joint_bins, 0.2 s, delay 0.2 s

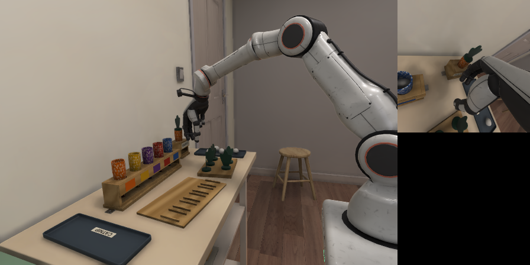R joints 24 31 75 -25 49 10, 727 -314 875, -6 5 -100, 76 -65 -8, 58, tips 21 27 176, 34 106 178, 9 106 178, -14 57 93, -30 56 85. Torso joints 356. Base. Camera 227 621 1103, 44 -88 -19, -90 -44 -4

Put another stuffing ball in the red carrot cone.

139 137 120 137 127 111 108 128 128 128 128 128 128 128 128 128 128 128 128 128 128 128 128 128 128 128
